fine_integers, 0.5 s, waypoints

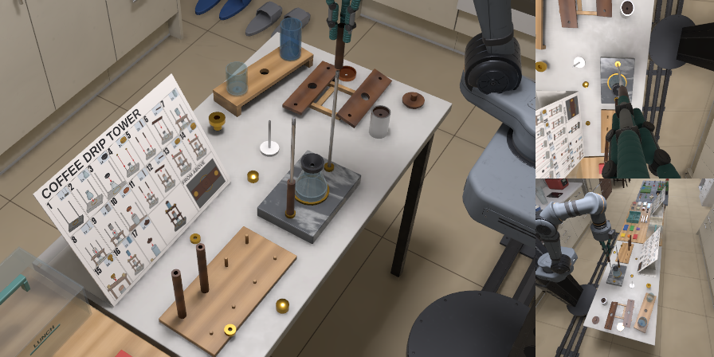R 490 86 427, 0 0 -100, -70 -71 0, 16. Base. Camera -74 1192 1369, 37 -55 -74, -83 -56 0
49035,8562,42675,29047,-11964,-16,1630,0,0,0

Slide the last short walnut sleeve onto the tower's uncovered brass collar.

49026,8823,41237,29071,-11982,-16,1380,0,15,-1
